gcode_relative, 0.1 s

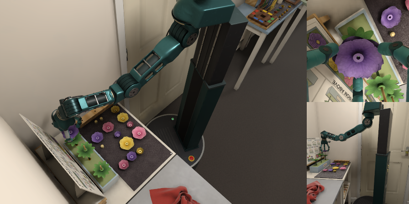R 675 122 210, 0 0 -100, -82 57 0, 69, tips 0 -42 152, 37 22 152, -38 22 152. Base. Camera 535 765 1249, -23 -53 -81, -94 34 5

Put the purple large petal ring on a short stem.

G91 G1 X0.3 Y-0.2 Z-1.7 A0.0 B0.0 C0.0 S54.4
